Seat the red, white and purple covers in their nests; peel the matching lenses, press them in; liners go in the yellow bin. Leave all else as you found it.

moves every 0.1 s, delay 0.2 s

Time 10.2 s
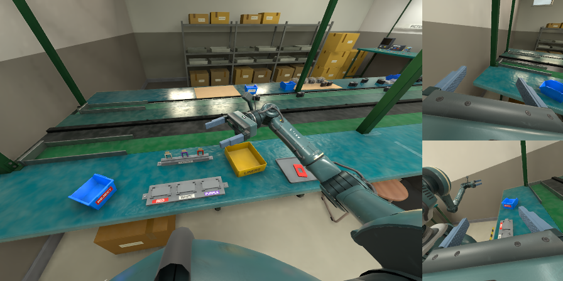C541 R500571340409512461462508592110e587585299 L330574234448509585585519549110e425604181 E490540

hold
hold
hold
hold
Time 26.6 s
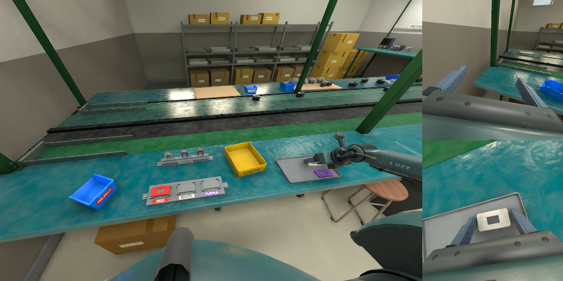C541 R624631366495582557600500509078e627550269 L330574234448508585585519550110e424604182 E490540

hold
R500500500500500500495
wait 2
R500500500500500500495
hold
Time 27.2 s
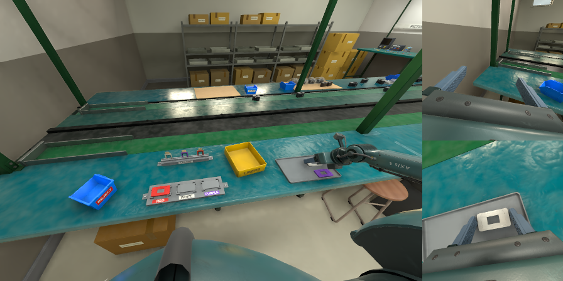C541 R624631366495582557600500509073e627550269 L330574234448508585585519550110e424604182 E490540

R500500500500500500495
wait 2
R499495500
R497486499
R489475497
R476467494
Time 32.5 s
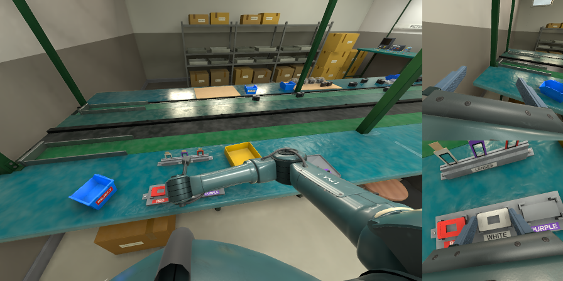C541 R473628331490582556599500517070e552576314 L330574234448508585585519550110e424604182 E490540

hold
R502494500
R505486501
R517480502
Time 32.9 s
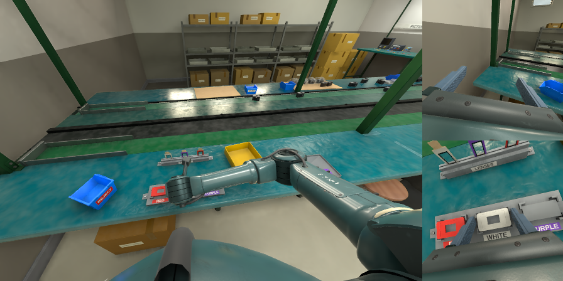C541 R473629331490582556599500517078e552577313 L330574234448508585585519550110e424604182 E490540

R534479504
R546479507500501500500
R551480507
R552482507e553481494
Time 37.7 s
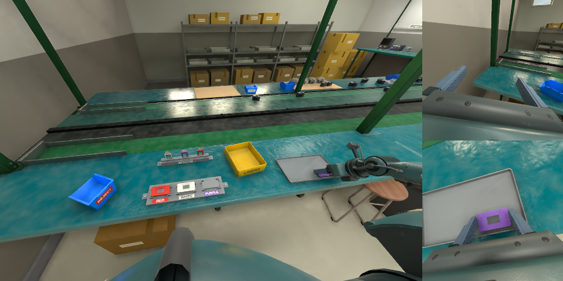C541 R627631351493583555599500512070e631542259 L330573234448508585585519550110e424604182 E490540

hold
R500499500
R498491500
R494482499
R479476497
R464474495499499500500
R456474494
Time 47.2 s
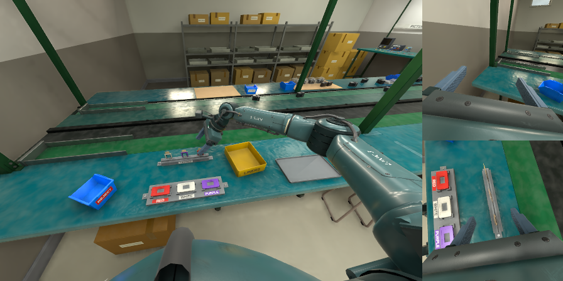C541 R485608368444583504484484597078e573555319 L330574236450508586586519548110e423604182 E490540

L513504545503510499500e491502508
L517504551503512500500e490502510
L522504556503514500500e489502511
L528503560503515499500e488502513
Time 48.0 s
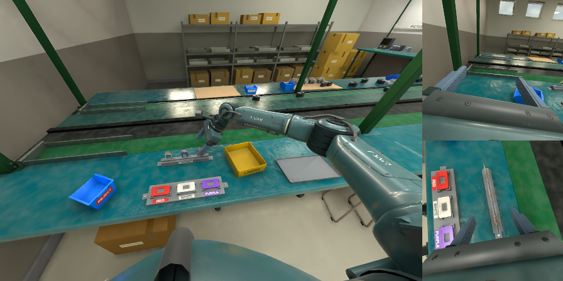C541 R485608368444583504484484597078e573555318 L345577278482501598597514517110e415606191 E490540

L558503557502519499500e485499516
L563504552502519498500e485499517
L566505545501519498500e486498516
L568506538501518498500e486497515
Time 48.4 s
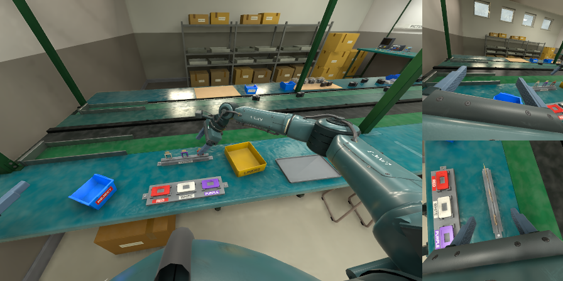C541 R485608368444583504484484597078e573555319 L367578305510496599599512491110e409606198 E490540

L568508532500517499500e487496515
L567510525499517498500e487496514
L565511518498516498500e488496513
L561513511498515499500e489496512
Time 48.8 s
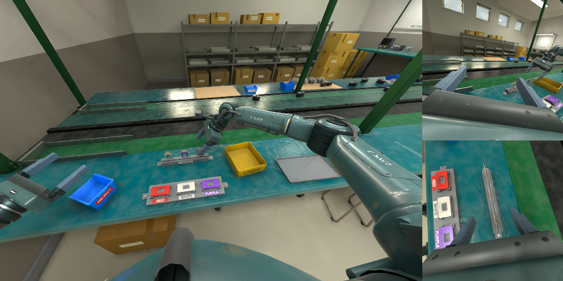C541 R485608368444583504484484597078e573555319 L396581322535494593593509465110e403605204 E490540

L557514506497514499500e489495511
L552514502497512499500e490495510
L547513499497511499500e491495509
L541513496497510500500e492496508
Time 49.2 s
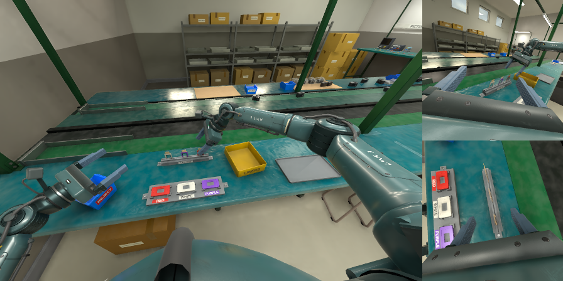C541 R485608368444583504484484597078e573555318 L423586329555495583583505445110e398603210 E490540

L534512495497508500500e493496507
L528512495497507500500e494496505
L521509495498506500500e496497504
L515507495498504500500e497498503
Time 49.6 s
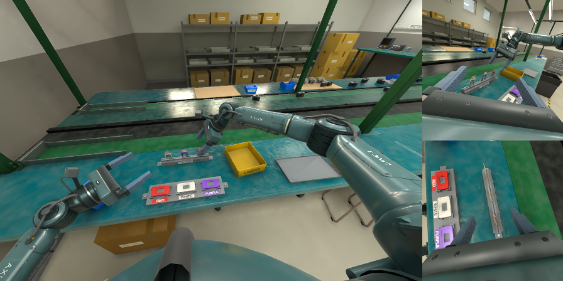C541 R485608368444583504484484597078e573555318 L441591328567498575575502433110e395602213 E490540

L510505497e498498502
L505502499499501500500e499499501
Le499500501
hold
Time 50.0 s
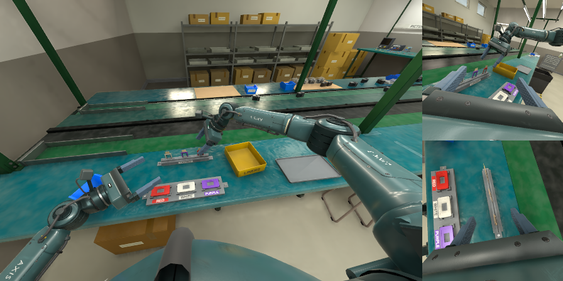C541 R485608368444583504484484597078e573555318 L448595326571500570570500429110e393601214 E490540

hold
hold
R500500501500500500460 L500500500500500500460
R500500501500500500460 L500500500500500500460
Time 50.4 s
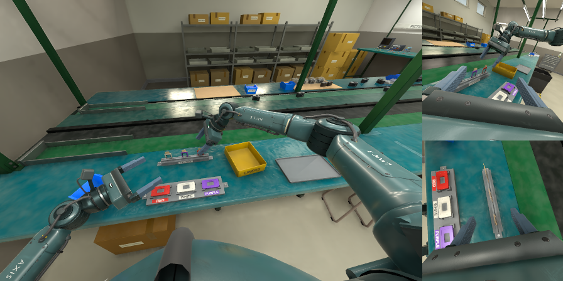C541 R485608368444583504484484597078e573555319 L449595326571500570570500429110e393601215 E490540

R500500500500500500460 L500500500500500500460
R500500500500500500460 L500500500500500500460
R500500500500500500460 L500500500500500500460
R500500500500500500465 L500500500500500500460
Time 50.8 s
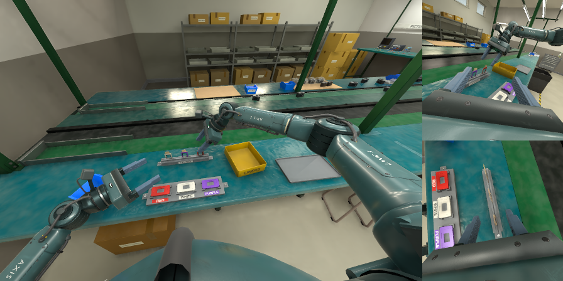C541 R485608369444583504484484597053e573555319 L449595326571500570570500429085e393601215 E490540

L500500500500500500465
hold
hold
hold
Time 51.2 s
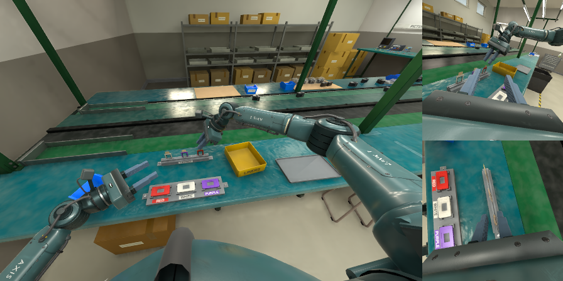C541 R485608369444583504484484597017e573555319 L449595326571500570570500429049e393601215 E490540

hold
hold
R500502500
R501506501
R501509502
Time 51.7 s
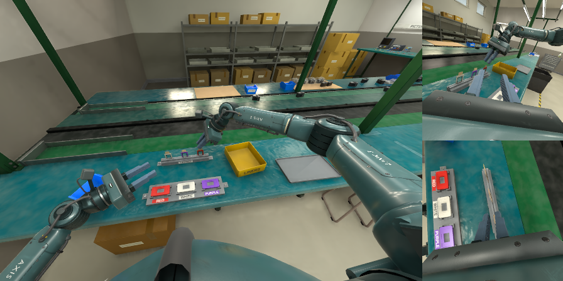C541 R485608369444583504484484597013e573555319 L449595326571500570570500429036e393601215 E490540

R500510502
R499509501
R500507501
R500505501
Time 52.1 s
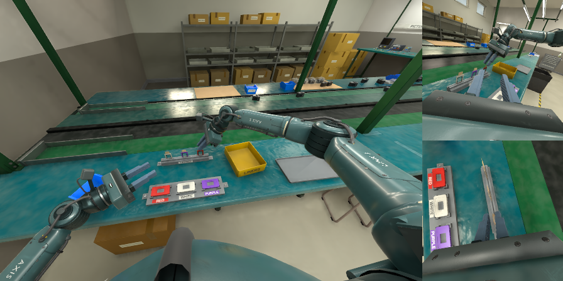C541 R485612369444583504484484597013e572557318 L449595326571500570570500429036e393601215 E490540

hold
hold
hold
R500500500500500500495
hold
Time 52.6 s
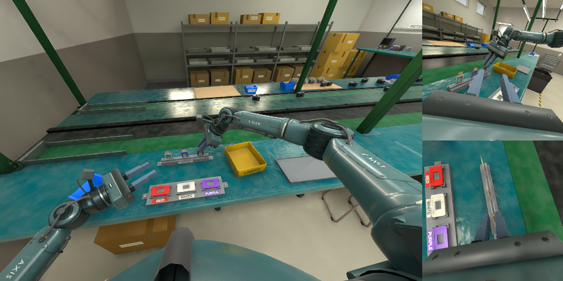C541 R485614370444583504484484597013e572558318 L449595326571500570570500429036e393601215 E490540

R500500500500501500497
hold
R500500500500500500497
hold
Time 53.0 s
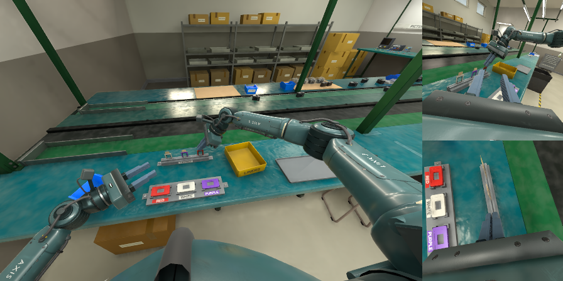C541 R485614370444583504484484597002e572558318 L449595326571500570570500429036e393601215 E490540

hold
R500500500500500500504
R500496499
R500489498
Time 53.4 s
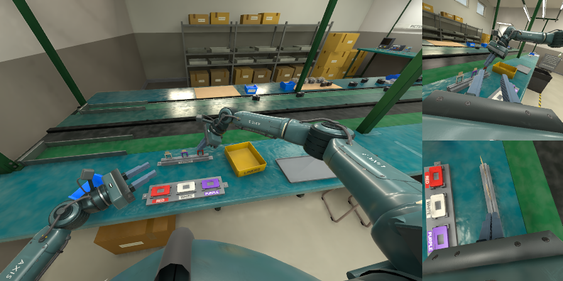C541 R485614370444583505484484597001e572558318 L449595326571500570570500429036e393601215 E490540

R500479497500504500500e506485502
R500469497499509500500
R500464497497513500500
R499464496497516501500
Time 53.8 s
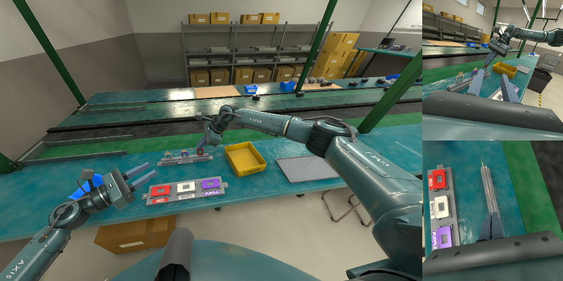C541 R485609369444583506487484598001e573555318 L449595326571500570570500429036e393601215 E490540

R498471495497518501500
R498482492497518501500
R498491491496519501500
R497496490496519501500
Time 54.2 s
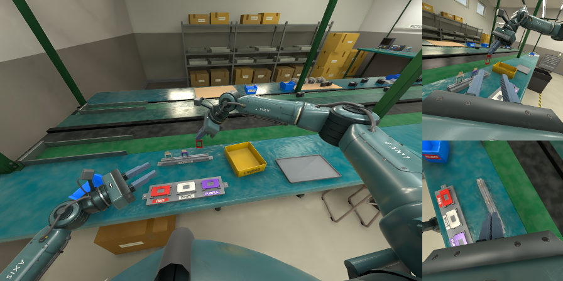C541 R484594367446582515509488599001e577546319 L449595326571500570570500429036e393601215 E490540

R497498490497518501500
R497498490497518501500
R498498490497519501500 L504501503
R497498490497519501500 L511502509
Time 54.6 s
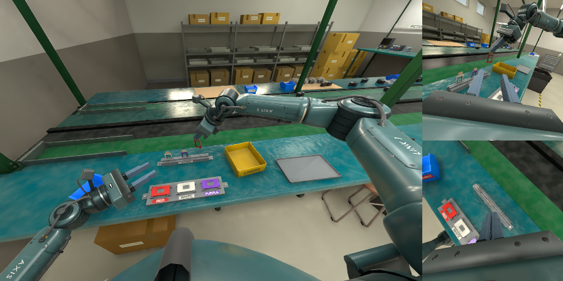C541 R483592363450583526536492593001e579542318 L449595326571500570570500429036e393601215 E490540

R498499490497517501500 L521503517
R498499491497515501500 L531505525
R499499494497512501500 L537506530
R499500496498508501500 L539507531501500501500
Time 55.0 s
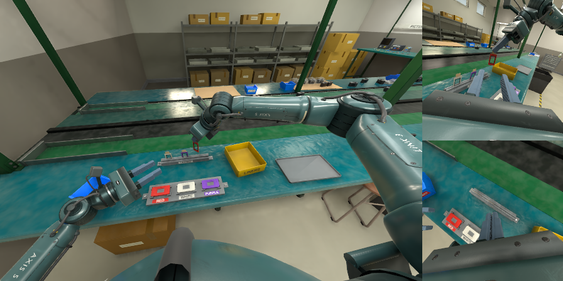C541 R482591359456583534557496582001e578540319 L452595329571500570570500429036e394602220 E490540

R499500496499505500500 L537507530
R499500496499504500500 L534506527
R499500498500503500500 L527505521
L518503514
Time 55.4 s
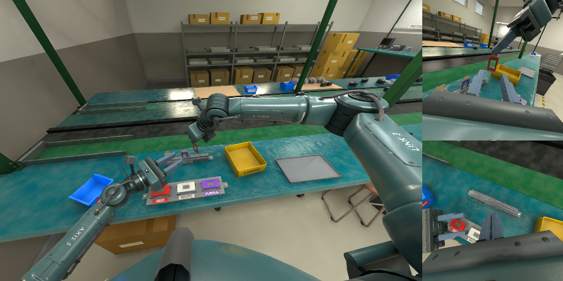C541 R482591356461584538570500572001e576539319 L470598343572500570570501428036e402606236 E490540

L509502508
hold
hold
L500500500
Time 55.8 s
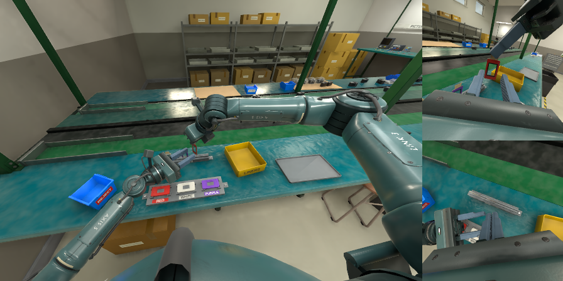C541 R481591356462584539572500570001e575539319 L478599350572500570570501428036e407607244 E490540

hold
hold
hold
hold
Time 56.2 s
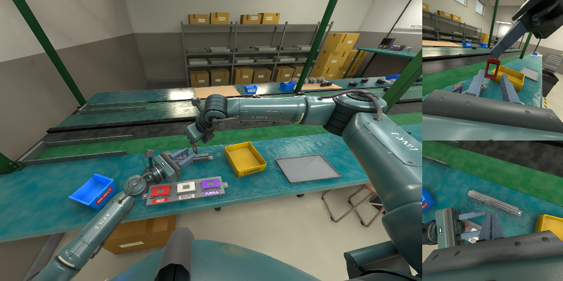C541 R481591356462584539572500570001e575539319 L478600350572500570570501428036e407607244 E490540

hold
hold
L502498503
L505497507499500499500
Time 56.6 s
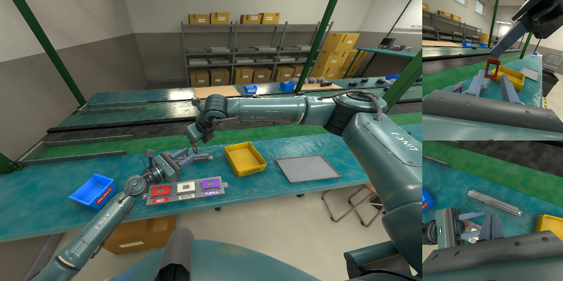C541 R481591356462584539572500570001e575539319 L478600350572500570570501428036e407607244 E490540

L507497509
L506498508
L505499506
L504500504
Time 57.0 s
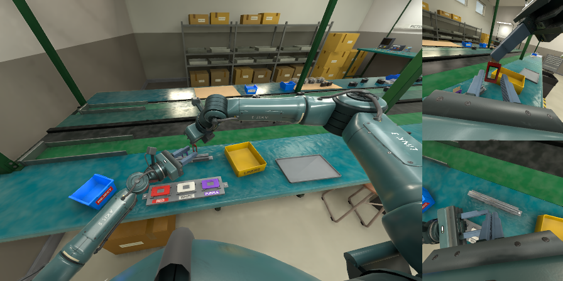C541 R481591356462584539572500570001e575539319 L480599353572500570570499428036e408607247 E490540

L502500502
hold
hold
hold
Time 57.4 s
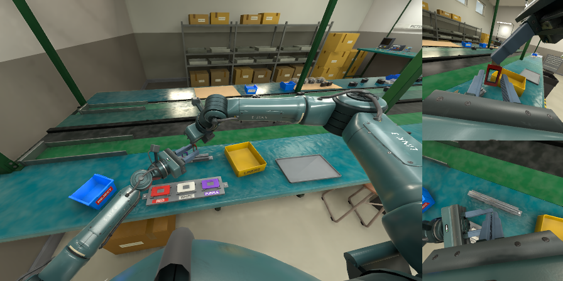C541 R481591356462584539572500570001e575539319 L482598355572500570570499428036e410607249 E490540

hold
L500500500500500500495
hold
hold
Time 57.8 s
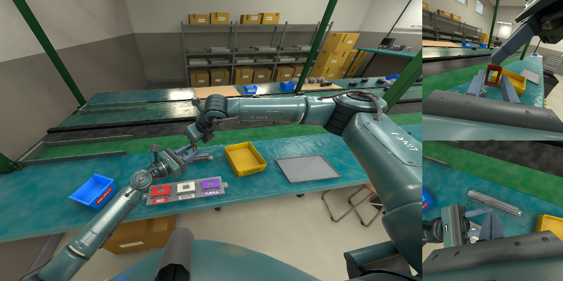C541 R481591356462584539572500570001e575539319 L482598355572500570570499428036e410607249 E490540

L500500500500500500495
hold
hold
L500500500500500500495
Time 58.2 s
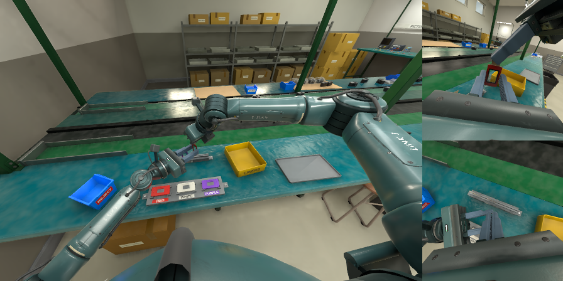C541 R481591356462584539572500570001e575539319 L482598355572500570570499428030e410607249 E490540

hold
hold
hold
L500500500500500500510
L500500500500500500506
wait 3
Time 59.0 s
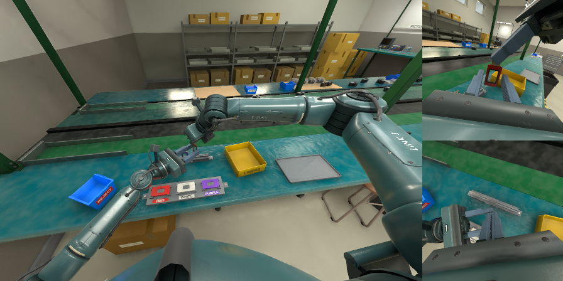C541 R481591356462584539572500570001e575539319 L482598355572500570570499428038e410607249 E490540

hold
L500500500500500499500
L500500500501500498500
hold
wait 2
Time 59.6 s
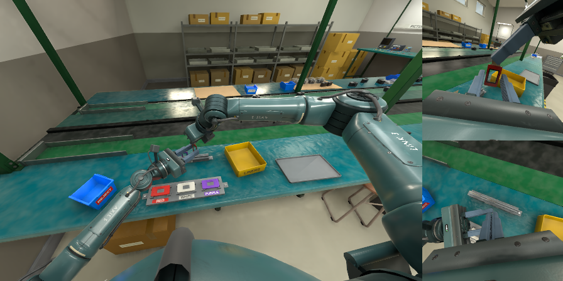C541 R481591356462584539572500570001e575539319 L482598355572499570570499428035e411607249 E490540

hold
hold
L501500501
hold
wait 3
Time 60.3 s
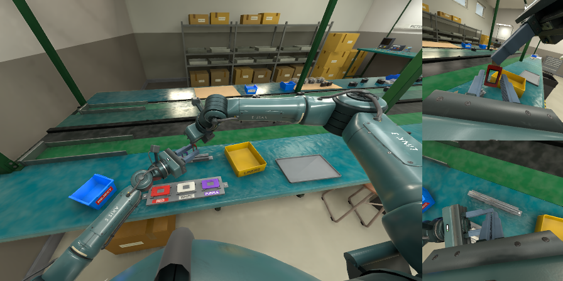C541 R481591356462584539572500570001e575539319 L482598355572498570570499428035e411608249 E490540

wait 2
L500500500500500500495
hold
L500500500500500500495
hold
L500500500500500500495
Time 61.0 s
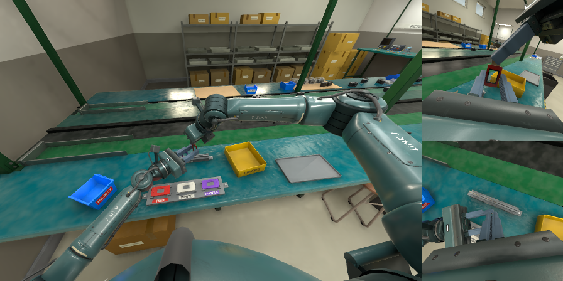C541 R481591356462584539572500570001e575539319 L482598355572498570570499428030e411608249 E490540

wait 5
R501501501497500503500e503500499
R502501501495500505500
R503501502493500507500
R503501503491500509500
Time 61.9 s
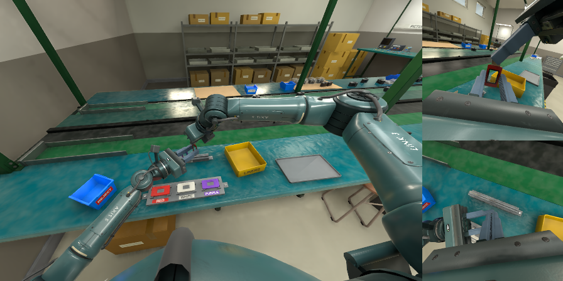C541 R481591356461584538572502570001e576539319 L482598355572498570570499428029e411608249 E490540

R504501504490500510500 L500500500
R504502504491500510500
R504502504491500510500
R505503504491500509500
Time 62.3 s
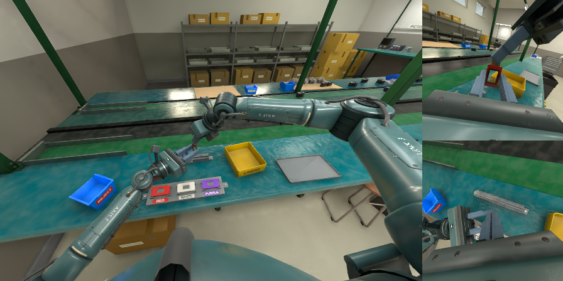C541 R483591357451583527570519568001e581543317 L482598355572498570570499428029e411608249 E490540

R505505506492500508500
R506508507494500507500
R510511509496500505500
R513514512497500503500
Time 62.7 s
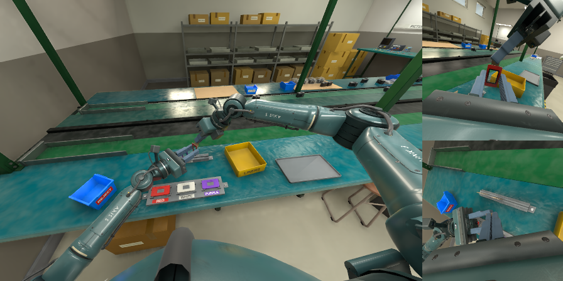C541 R485593359440578517567537565001e585548316 L482598355572498570570499428029e411608249 E490540

R514515514
R514516514
R512514512
R509510509
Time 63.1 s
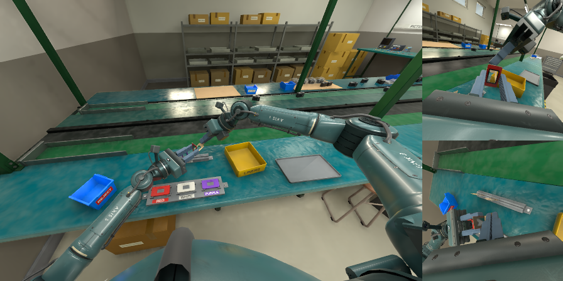C541 R489598363436575513564544563001e587553314 L482599355572498570570499428029e411608249 E490540

R505505505
hold
hold
hold
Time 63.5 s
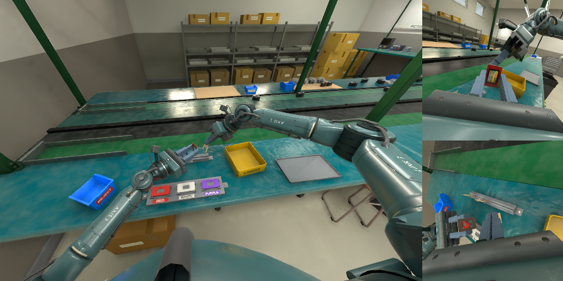C541 R494603368436575513564544563001e587555313 L482599355572498570570499428029e411608249 E490540

hold
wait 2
R509500502502500498500 L497502498499501503500
R520500505504499496500 L495504495497503507500
R533500509507498493500 L492505491494504511500
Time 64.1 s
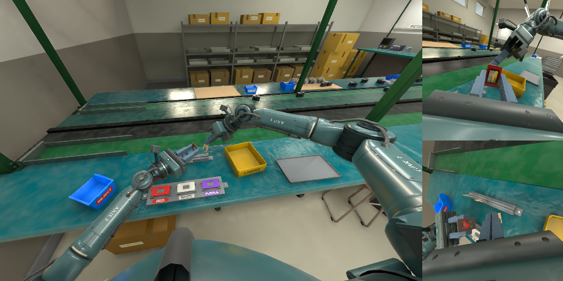C541 R494603368436576513565544563001e587555313 L482599355572498570570499428029e411608249 E490540

R543500511510497490500 L489507489492505515500
R548500512512497489500 L487508488492505517500
R549502513512497489500e522491487 L487508488492505517500
R546510513511497490500e519495487 L486508488491505516500
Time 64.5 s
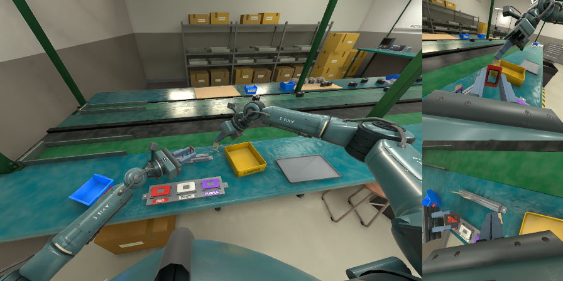C541 R505603371442579519566533567001e594553310 L480600352574511566566503425029e401601251 E490540

R541519512509497491500e515501488 L486508488491506516500
R532528508507498493500e510506491 L486507488492506517500
R522529506505499495500e505507495 L486507488492505517500
R513523504503500496500 L486507488492505516500
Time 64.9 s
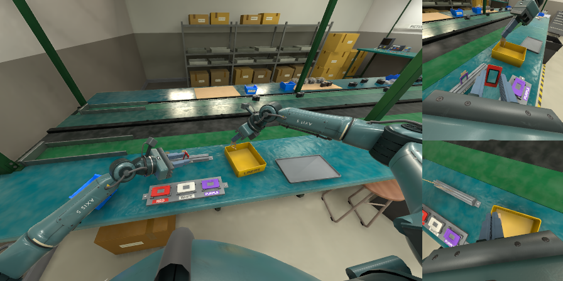C541 R525606376453583530566511574001e602551305 L474604347573538557559508420029e393593253 E490540

R508514502502500498500 L485507488491506516500
L485506487491506517500
R502502500 L485506487492505517500
L485506487492505517500
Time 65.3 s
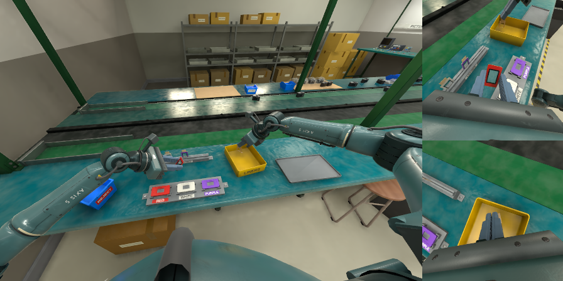C541 R534616379459584535565501576001e604553303 L467607341564564543548512413029e388586257 E490540

L485506487491505516500
L484506488492506516500
L484506488492506517500
L484505487492505517500
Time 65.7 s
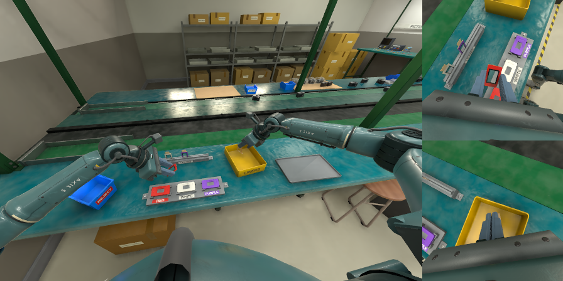C541 R534617379459584535565500576001e604553303 L461610335548583530537511408029e387579262 E490540

L485506488492505517500
L486511489491505516500
L487517490491505516500
L488522492492505516500
